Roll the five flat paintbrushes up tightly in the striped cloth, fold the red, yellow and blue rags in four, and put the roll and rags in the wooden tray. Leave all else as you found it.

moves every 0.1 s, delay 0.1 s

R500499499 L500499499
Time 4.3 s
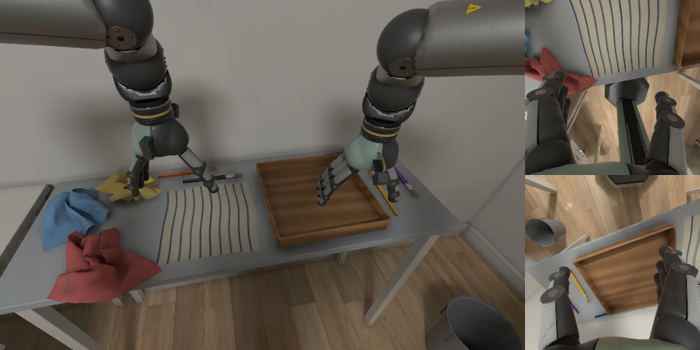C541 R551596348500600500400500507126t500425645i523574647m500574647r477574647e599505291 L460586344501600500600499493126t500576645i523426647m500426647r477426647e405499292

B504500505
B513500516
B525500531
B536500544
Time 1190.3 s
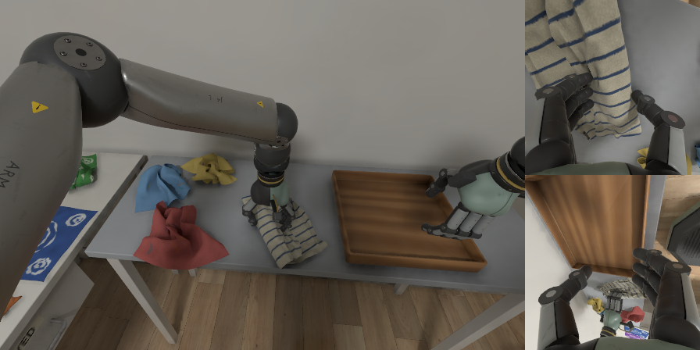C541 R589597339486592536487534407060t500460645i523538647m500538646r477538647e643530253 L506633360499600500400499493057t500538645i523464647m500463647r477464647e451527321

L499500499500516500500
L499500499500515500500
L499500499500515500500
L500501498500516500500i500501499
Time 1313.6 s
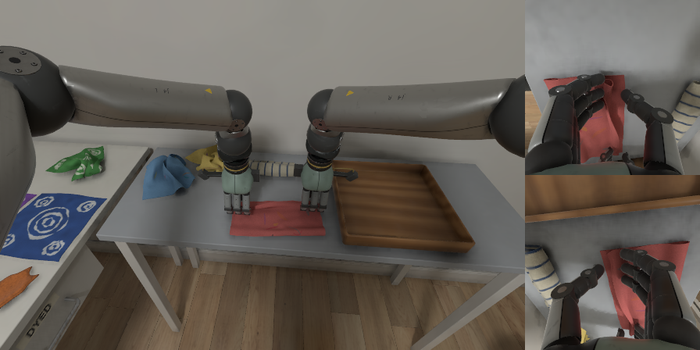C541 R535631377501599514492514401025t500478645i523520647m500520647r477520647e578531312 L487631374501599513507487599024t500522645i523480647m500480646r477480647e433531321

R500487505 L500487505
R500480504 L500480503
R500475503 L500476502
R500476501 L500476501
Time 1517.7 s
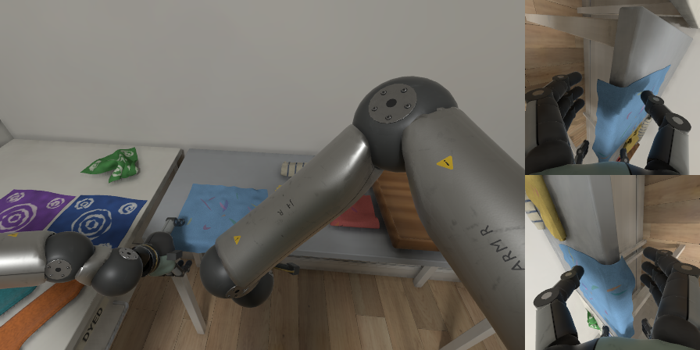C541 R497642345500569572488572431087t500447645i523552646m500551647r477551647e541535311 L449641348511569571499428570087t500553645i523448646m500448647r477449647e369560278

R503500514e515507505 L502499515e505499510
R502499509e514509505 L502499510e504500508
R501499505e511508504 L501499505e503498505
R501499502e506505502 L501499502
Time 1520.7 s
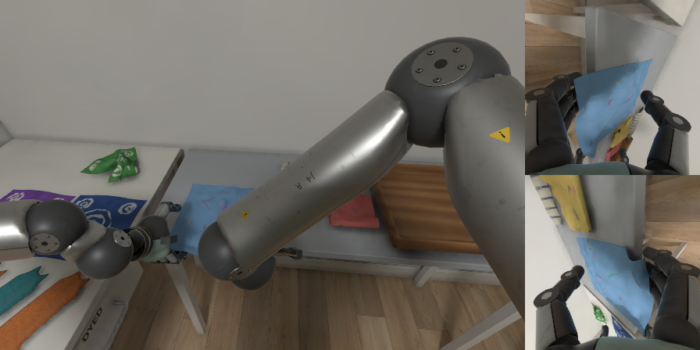C541 R497629344499569572489572431084t500448645i523550646m500550647r477551647e546526310 L448628348511569571499428570085t500552645i523450647m500449647r477450647e369554279

R500501497i500494500m500495500r500495500 L501501497i500504500m500504500r500505500
R500501497t500502500i500494500m500495500r500495500 L501501497i500504500m500504500r500505500
R501501498t500502500i500494500m500495500r500495500 L501501497t500498500i500505500m500504500r500505500
R501501498t500503500i500495500m500495500r500495500 L501501497t500497500i500505500m500504500r500505500
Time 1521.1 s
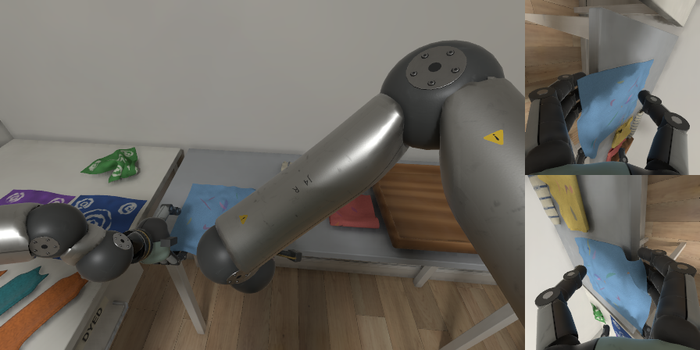C541 R497630344499569572489572431075t500451645i523543646m500544646r477545647e545526310 L448629347511569571499428570077t500549645i523456647m500454647r477456647e368554279

R501501497t500504500i500495500m500495500r500495500 Li500505500m500504500r500505500
R501501497t500504500i500495500m500495500r500495500 L501500497t500497500i500505500m500504500r500505500
R501501497t500504500i500495500m500495500r500495500 L501501497t500497500i500505500m500504500r500505500
R500502497t500504500i500495500m500495500r500495500 L501501497t500496500i500505500m500505500r500505500
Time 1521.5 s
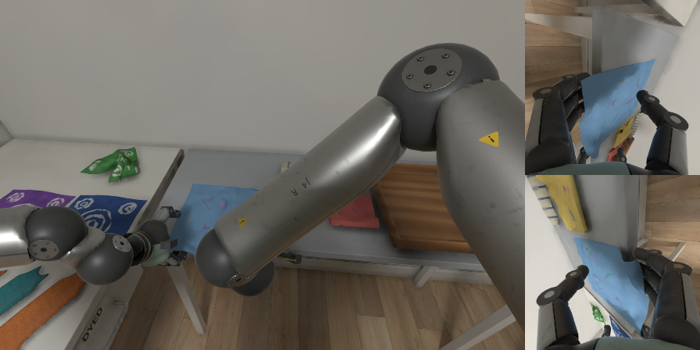C541 R497631343499569572489572431066t500455645i523537646m500538647r477539647e545527310 L448630346511569571499428570070t500546645i523461647m500458647r477461647e368555278

R500502497t500505500i500495500m500495500r500495500 L501501497t500496500i500505500m500505500r500505500
R500502497t500505500i500495500m500495500r500495500 L501501497t500496500i500505500m500505500r500505500
R501502496t500505500i500495500m500495500r500495500 L501501497t500496500i500505500m500505500r500505500
R501501496t500505500i500495500m500495500r500495500 L501502496t500495500i500505500m500505500r500505500
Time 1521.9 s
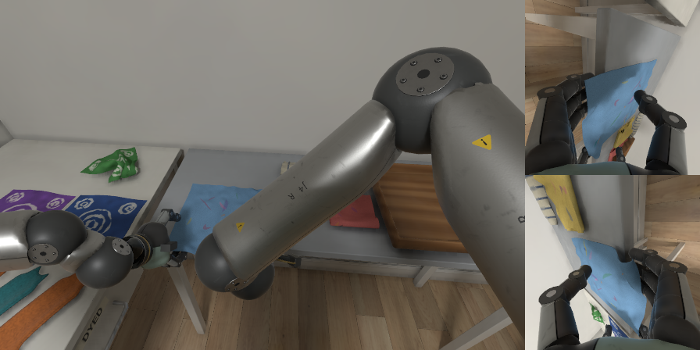C541 R497632342499569572489572431056t500460645i523531646m500533647r477534647e544528310 L449631346511569571499428570060t500542645i523467647m500464647r477467647e368555278

R500501497t500505500i500495500m500495500r500495500 L501502496t500495500i500506500m500506500r500505500
R500502497t500505500i500496500m500495500r500495500 L501501497t500495500i500506500m500506500r500505500
R500502497t500505500i500496500m500495500r500494500 L501501497t500495500i500506500m500506500r500505500
R500501497t500505500i500496500m500495500r500495500 L500501497t500495500i500506500m500506500r500505500
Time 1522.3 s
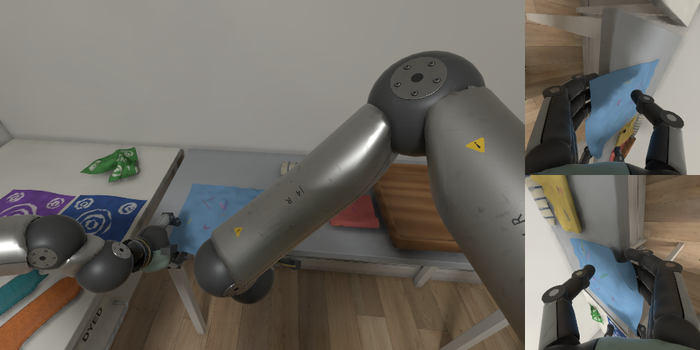C541 R497633341499569572489572431045t500465645i523526646m500527647r477528647e543529310 L449632345511569571499428570049t500537645i523474647m500470647r477473647e368556277

R501501497t500505500i500496500m500495500r500495500 L500501497t500494500i500506500m500506500r500505500
R501501497t500506500i500496500m500495500r500495500 L501501497t500494500i500506500m500506500r500505500
R500501497t500506500i500496500m500495500r500495500 L501501497t500494500i500506500m500506500r500505500
R500501497t500506500i500496500m500495500r500495500 L501501497t500494500i500506500m500506500r500505500
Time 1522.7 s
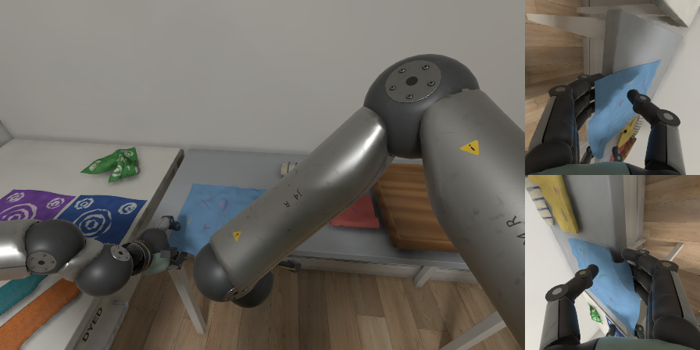C541 R496634340499569572489572431033t500471645i523521646m500521647r477522647e542529310 L449633344511569571499428570036t500531645i523481647m500477647r477478647e367557276

R500502497t500506500i500496500m500495500r500494500 L501501497t500494500i500506500m500506500r500505500
R500502496t500506500i500496500m500495500r500494500 L501501497t500494500i500506500m500506500r500505500
R500501496t500506500i500496500m500495500r500494500 L501501497t500494500i500506500m500506500r500505500
R501501497t500506500i500496500m500495500r500494500 L501501496t500494500i500506500m500506500r500505500
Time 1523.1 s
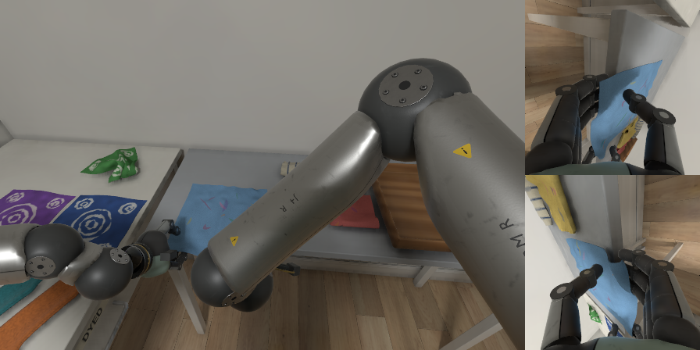C541 R496635339499569572488572431021t500477645i523517646m500515647r477515647e541530310 L448634343511569571499428570022t500524645i523487647m500484647r477484647e367557276

R501502497t500506500i500496500m500495500r500494500 L501501497t500494500i500506500m500507500r500506500
R500502497t500506500i500496500m500495500r500494500 L501501497t500494500i500506500m500507500r500506500
R500501497t500506500i500496500m500495500r500494500 L501501497t500494499i500506499m500507499r500506499
R501501497t500506500i500496500m500495500r500494500 L501501497t500494499i500506499m500507499r500506499
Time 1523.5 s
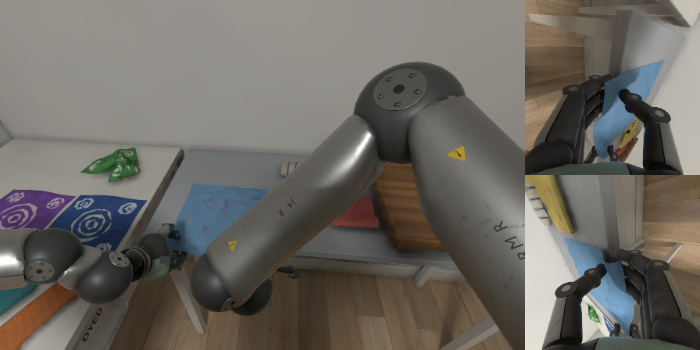C541 R496636338499569572489572431008t500484645i523512646m500510647r477509647e540531310 L448635342511569571499428570008t500518645i523494647m500492647r477491647e367558275

R501501497t500506500i500496501m500495500r500494500 Lt500494500i500505500m500506500r500505500
Rt500506500i500495501m500495500r500494500 L501500498t500495500i500503500m500505500r500504500
Rt500506500i500495500m500494500 Lt500495500r500504500
Rt500507499i500493499r500497499 Lt500493499r500504500
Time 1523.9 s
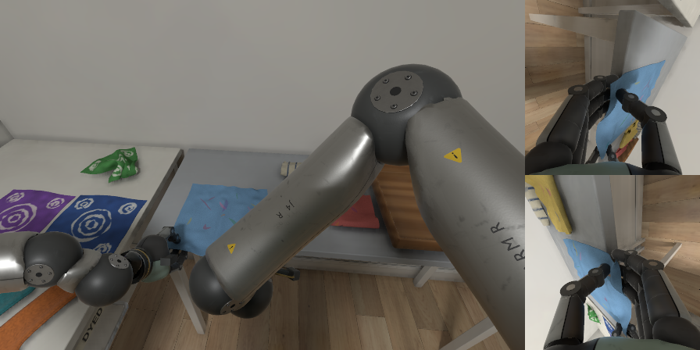C541 R496636338499569572488572431000t500489646i523507647m500506648r477502647e539532310 L449636341511569571499428570000t500514646i523499647m500496648r477496647e367558275

Rt500504498i500498499m500497498 Lt500492499
Rt500509496i500496499m500493497r500497498 Lt500494497i500502499m500506497r500501499
Rt500514494i500495498m500490496r500495498 Lt500489495i500504498m500509496r500503498
Rt500516492i500494497m500488495r500494497 Lt500485492i500506497m500512495r500506497
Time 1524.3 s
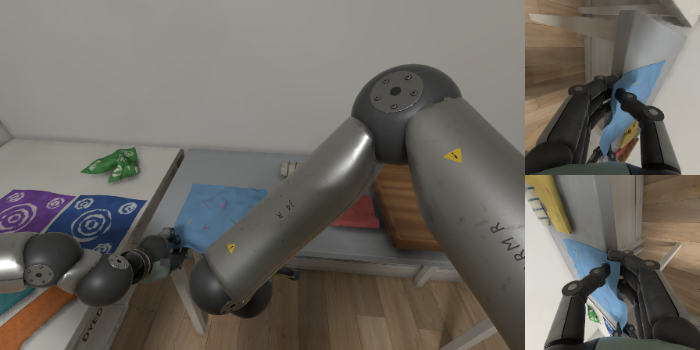C541 R496636338499569572489572431000t500490646i523502646m500507648r477499646e539532310 L449636341511569571499428570000t500512646i523500646m500495648r477499646e367558275

Lt500484492i500506497
Rt500514493
Li500502499
hold
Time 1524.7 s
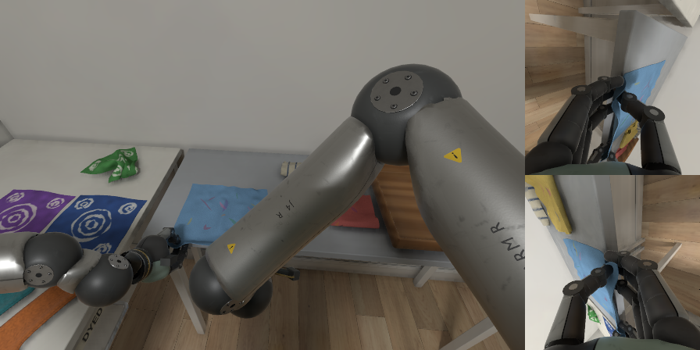C541 R496636338499569572489572431000t500493645i523498644m500508649r477495644e539532310 L449636341511569571499428570000t500512646i523506643m500495648r477504644e367558275

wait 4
R501496500499500500500 L501496500
R501493501498500500500 L501493501498501500500
R501487502496500500500 L502487502496501501500
R501482503494500500500 L501482503494501502500
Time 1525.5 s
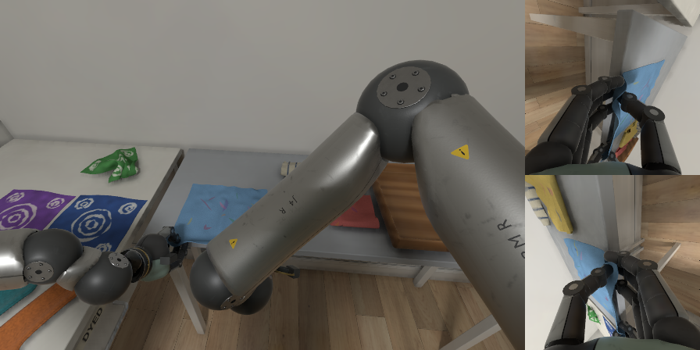C541 R496635338499570571489571430000t500493645i523498644m500508649r477495644e541530310 L449635341512570570499429571000t500512646i523506643m500495648r477504644e367557275

R502477504492500500500e525480498 L501478504492501502500e511476520
R502474505491500500500e525474495 L500475506491500503500
R501474508490499500500e526477494 L500475509490500503500
R501477511489499500500 L501477512489500503500
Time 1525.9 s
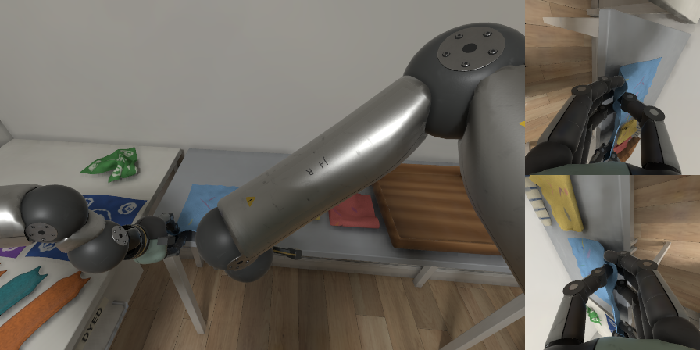C541 R496626340500578563489562423000t500493645i523498644m500508649r477495644e551522309 L449626343511577562502437578000t500512646i523507643m500495648r477504644e371548283

R502478515489499500500 L501477515489500503500
R503479517489500500500 L502478518489501503500
R503482518488500500500 L502481519488501503500
R503484521487499500500 L502483521488500503500
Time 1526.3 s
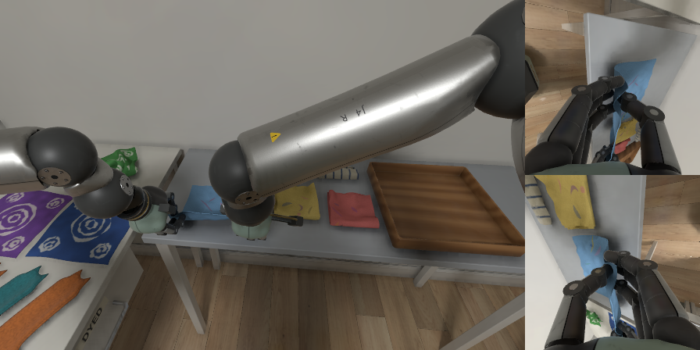C541 R496617346499587549490549413000t500493645i523498644m500508649r477495644e561516308 L449616349509587549504451587000t500512646i523507643m500494648r477504644e376539289

R503488523487499500500 L503486524487500503500
R503491524486500500500 L504490526487500503500e528480523
R503495525487500500500 L504494526487500503500e532478523
R503499525488500500500 L503497526488500503500t500487494e534480522
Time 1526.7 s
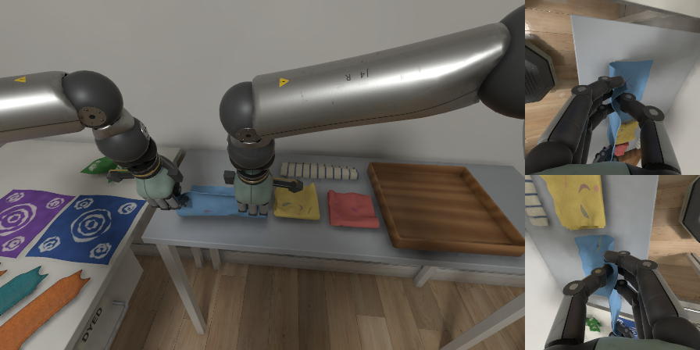C541 R497612356500595531492531405000t500493645i523498644m500508649r477495644e563517308 L450611359506595530506469595000t500509645i523507643m500494649r477504644e386532298

R503503524489500500500 L503501525490501503500e535485521
R503506524490500500500 L503505525491501503500e536492522
R503510523492500500500 L502509524492500502500e534500522
R503513521493500500500 L502512522493499502500
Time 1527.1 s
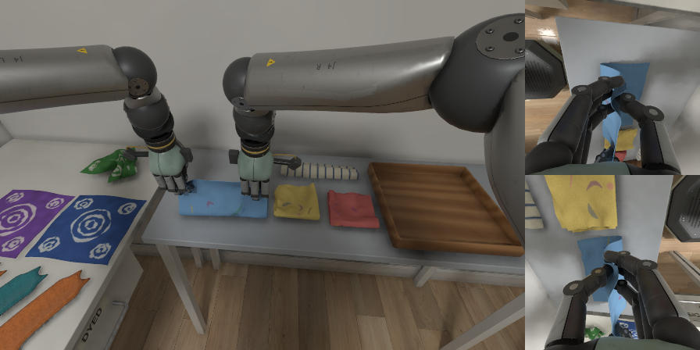C541 R498613367500599514492514401000t500493645i523498644m500508649r477495644e554522310 L451612370503599514508486599000t500509645i523507643m500494649r477504644e401525307

R503516518493500500500 L503515519494500502500
R503518516494501500500 L503518517494500501500
R502520513496501500500 L502520514496500501500
R502522511 L501521511
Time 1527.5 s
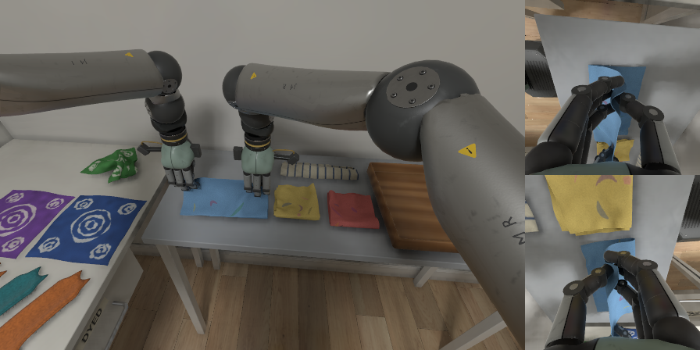C541 R498620375500600503492503400000t500493645i523498644m500508649r477495644e541533311 L452619379501600503508497600000t500509645i523507643m500493649r477504644e414529315

R502520507500500500500e484522499 L501519508500500501500
R502518505500500500500e487520499 L501517505
R502512503500500500500e489516498 L502512503500500500500
R501507500 L501507502
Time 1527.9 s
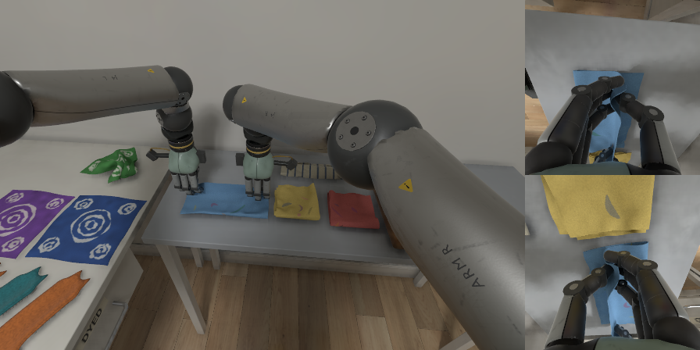C541 R498629379500600501492501400000t500493645i523498644m500508649r477495644e534542310 L452628383500600501508499600000t500509645i523507643m500493649r477504644e420534319

R502503499
L501500498
L501499498
hold
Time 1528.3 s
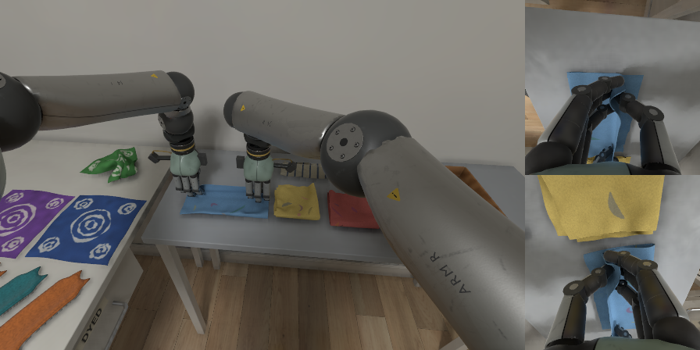C541 R498631380500600501492501400000t500493645i523498644m500508649r477495644e533544310 L452630384500600501508499600000t500509645i523507643m500493649r477504644e420535319

hold
hold
R502499497
R502499496 L500499498
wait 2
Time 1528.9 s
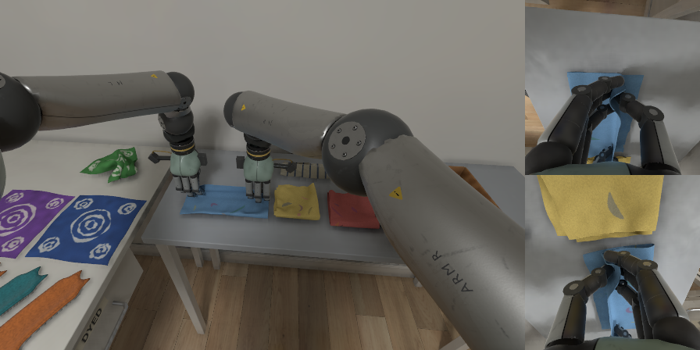C541 R498631380500600501492501400000t500493645i523498644m500508649r477495644e533543310 L452630384500600501508499600000t500509645i523507643m500493649r477504644e420536319

hold
Rt500510495i500502501m500489495r500501500 L501499499t500490495i500498501m500511495r500499500
R502498498501500500500t500500498i500510502m500498497r500511502 L501500500501499501500t500499498i500488503m500501497r500490502
R502498500t500489500i500519503m500508498r500521503 L501500501t500509500i500478503m500491497r500482502
R502498502t500485500i500519502m500511498r500518501 L502499503t500513501i500483502m500488498r500479502
R501500504t500485501i500514501m500511499r500516501e492506498 L502498506t500513501i500483501m500488499
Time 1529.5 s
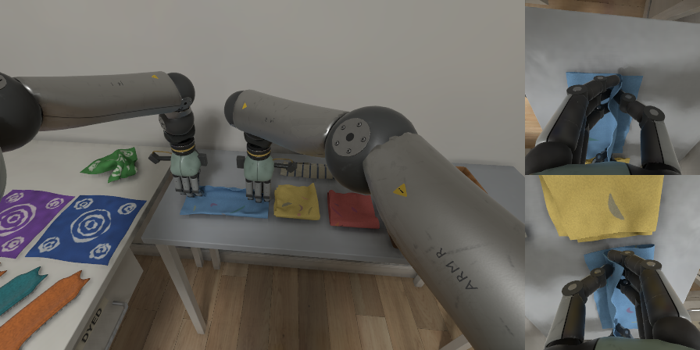C541 R499631380500600501492501400001t500491644i523506645m500510647r477504646e534543310 L452630384500600501507499600001t500510644i523497646m500491647r477496646e421536319

R502500506t500492501e495502499 L501499507501500500500t500508501
R503499506502500500500t500497500m500503500 L501499507502500500500m500497500
R502498506504500500500 L502499507504500499500t500501500
R502498507505500500500 L502499508505500499500
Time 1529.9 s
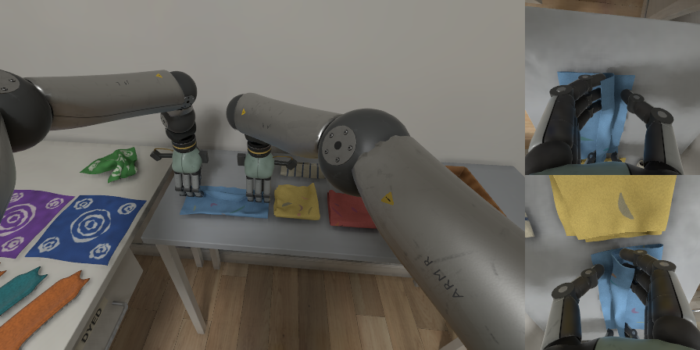C541 R499631383500600502492502400024t500479645i523520646m500520646r477519646e532543310 L452630388500600503507497600024t500521645i523481646m500480646r477481647e423536320

R502498508505500500500 L501498508505500500500
R502499508505500500500 L501498508505500500500
R503500507505500500500 L502498508505500500500
R502499506504500500500 L502499507504500500500
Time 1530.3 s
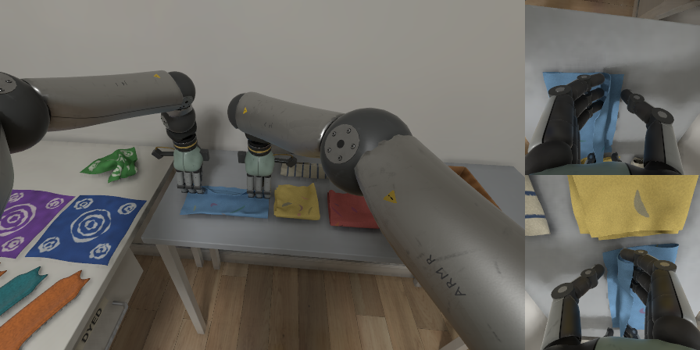C541 R499631388501600509492509401024t500479645i523520646m500520646r477520647e533543310 L453630392500600510507490599024t500522645i523480647m500480647r477480647e422537320

R502498505503500500500 L501499506503500500500
R502497505503500499500 L501497506502500499500
R502495504 L501493505502500499500
R501487502501500500500 L502486503
